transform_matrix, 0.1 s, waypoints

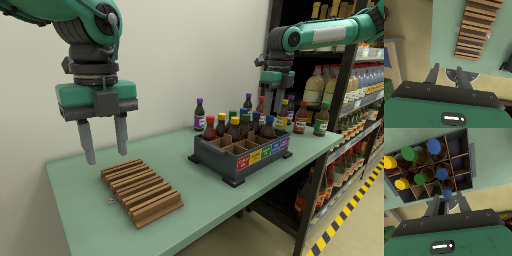R 403 -181 178, 0 1 -100, 1 -100 -1, 44. L 367 340 182, 0 0 -100, 8 -100 0, 44. Base. Camera 7 407 353, 77 -53 -35, -56 -83 2
right matrix: 1.000 0.005 0.003 0.403 0.005 -1.000 0.013 -0.181 0.003 -0.013 -1.000 0.178; gripper: 0.044
left matrix: 0.997 0.076 -0.004 0.367 0.076 -0.997 -0.003 0.340 -0.004 0.003 -1.000 0.182; gripper: 0.044
base: 0.000 0.000 0.000

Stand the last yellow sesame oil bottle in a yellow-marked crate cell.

right matrix: 1.000 0.001 -0.001 0.432 0.001 -1.000 0.001 -0.241 -0.001 -0.001 -1.000 0.185
left matrix: 0.997 0.081 -0.001 0.367 0.081 -0.997 -0.001 0.341 -0.001 0.001 -1.000 0.182
